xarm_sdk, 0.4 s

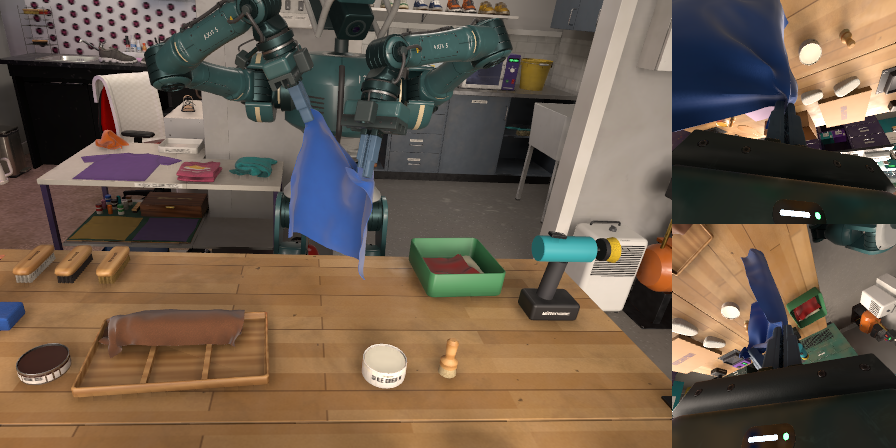R 459 -77 414, -8 42 -90, -97 19 17, 2. L 572 29 344, 39 -15 -91, 58 81 11, 3. Base. Camera 1352 -60 604, -90 5 -43, 3 100 6
right.set_servo_cartesian([459.4, -77.4, 414.4, 169.5, 23.3, -105.1])
right.set_gripper_position(17)
left.set_servo_cartesian([572.2, 29.2, 343.7, 172.9, 24.0, 141.5])
left.set_gripper_position(21)
base.move(0.0, 0.0, 0.0)

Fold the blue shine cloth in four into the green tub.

right.set_servo_cartesian([457.7, -78.9, 419.6, 169.3, 23.8, -104.6])
right.set_gripper_position(26)
left.set_servo_cartesian([571.1, 29.5, 336.8, 171.9, 23.8, 141.5])
base.move(0.0, -0.2, 0.0)
